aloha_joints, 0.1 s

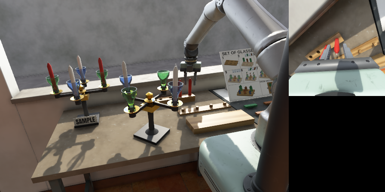R joints 2 51 3 76 -3 53 31, 670 -6 114, 0 0 -100, -50 -87 0, 40. Torso joints 469. Base. Camera -282 416 488, 91 -14 -40, -18 -98 -7
[0.043, 0.885, 0.053, 1.326, -0.045, 0.931, 0.539, 0.36, 0.469, 0.000, 0.000, 0.000]

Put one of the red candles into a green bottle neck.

[0.042, 0.896, 0.052, 1.329, -0.045, 0.915, 0.539, 0.36, 0.470, 0.000, 0.000, 0.000]
